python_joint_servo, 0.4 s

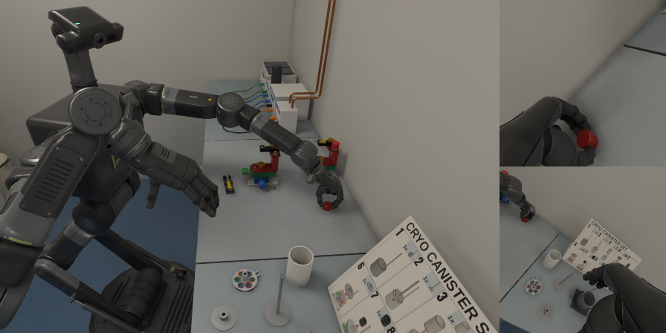R joints 91 67 -40 117 -90 105 -145, 382 -308 357, 0 0 -100, 98 20 0, 96, tips 15 -12 123, 21 106 124, 4 106 125, -13 107 122, -28 104 102. L joints 88 9 -111 37 79 -44 44, 723 137 19, 0 0 -100, -100 -7 0, 21, tips 15 -29 124, 24 -65 125, 6 -65 125, -10 -40 64, -21 -39 58. Torso joints 297. Base. Camera 578 -716 746, -13 81 -57, 99 17 2
right.servo_j([1.595, 1.171, -0.691, 2.037, -1.577, 1.830, -2.535])
right.gripper.move(0.096)
right.move_thumb(0.015, -0.012, 0.123)
right.move_index(0.021, 0.106, 0.124)
right.move_middle(0.004, 0.106, 0.125)
right.move_ring(-0.013, 0.107, 0.122)
right.move_little(-0.028, 0.104, 0.102)
left.servo_j([1.535, 0.161, -1.940, 0.641, 1.384, -0.762, 0.770])
left.gripper.move(0.021)
left.move_thumb(0.015, -0.029, 0.124)
left.move_index(0.024, -0.065, 0.125)
left.move_middle(0.006, -0.065, 0.125)
left.move_ring(-0.010, -0.040, 0.064)
left.move_little(-0.021, -0.039, 0.058)
torso.move(0.297)
base.move(0.000, 0.000, 0.000)

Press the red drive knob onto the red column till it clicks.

left.gripper.move(0.005)
left.move_thumb(0.016, -0.046, 0.118)
left.move_index(0.023, -0.054, 0.122)
left.move_middle(0.005, -0.054, 0.121)
left.move_ring(-0.010, -0.040, 0.060)
left.move_little(-0.021, -0.040, 0.054)
